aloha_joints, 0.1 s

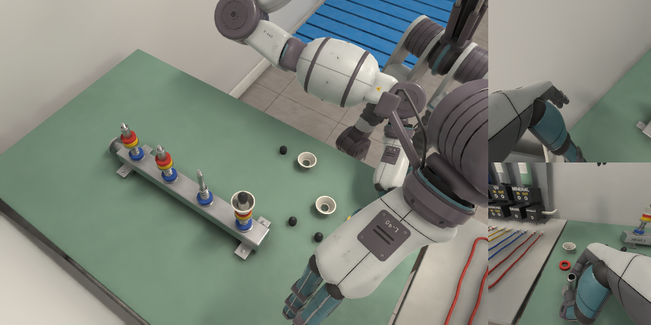R joints 68 21 -106 124 0 -75 118, 369 206 14, -6 46 -89, 99 13 1, 9, tips 24 31 133, 27 68 136, 9 55 93. L joints 66 43 -34 112 43 -95 39, 730 242 323, 0 0 -100, -100 0 0, 119, tips 21 13 152, 30 -130 154, 6 -130 154. Torso joints 523. Base. Camera 900 271 794, -35 -43 -83, -77 64 -2
[1.152, 0.753, -0.590, 1.949, 0.743, -1.655, 0.684, 1.00, 0.021, 0.013, 0.152, 0.030, -0.130, 0.154, 0.006, -0.130, 0.154, 1.187, 0.374, -1.854, 2.171, -0.007, -1.305, 2.057, 0.08, 0.024, 0.031, 0.133, 0.027, 0.068, 0.136, 0.009, 0.055, 0.093, 0.523, 0.000, 0.000, 0.000]

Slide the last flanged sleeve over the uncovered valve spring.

[1.152, 0.753, -0.590, 1.949, 0.744, -1.655, 0.684, 1.00, 0.021, 0.013, 0.152, 0.030, -0.130, 0.154, 0.006, -0.130, 0.154, 1.187, 0.373, -1.854, 2.171, -0.007, -1.305, 2.057, 0.00, 0.024, 0.038, 0.131, 0.028, 0.065, 0.133, 0.009, 0.054, 0.089, 0.523, 0.000, 0.000, 0.000]
